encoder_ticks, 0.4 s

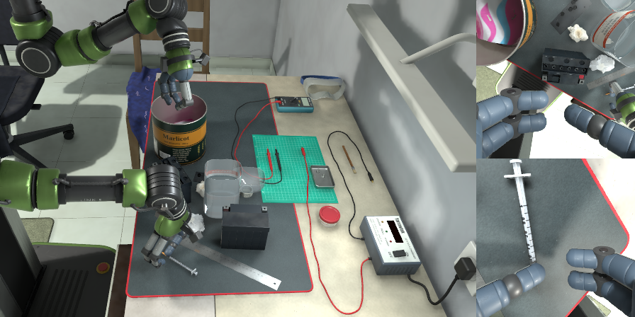R joints -14 0 81 13 -68 134, 435 -150 12, -21 -31 -93, -51 -78 37, 19, tips 0 -18 129, 12 18 131, -12 18 131. L joints -3 -2 124 37 -96 141, 442 118 267, -7 -9 -99, 54 -84 4, 14, tips 0 16 129, 12 -15 130, -12 -15 130. Torso joints 724. Base. Camera 555 -709 862, 5 74 -67, 100 0 7
1893,2049,2970,2198,1274,3567,19,0,-18,129,12,18,131,-12,18,131,2010,2024,3462,2465,954,3654,14,0,16,129,12,-15,130,-12,-15,130,724,0,0,2048

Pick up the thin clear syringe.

1885,2059,2957,2196,1278,3575,22,0,-21,131,12,18,131,-12,18,131,2010,2024,3461,2465,954,3655,14,0,17,129,12,-15,130,-12,-15,130,724,0,0,2048
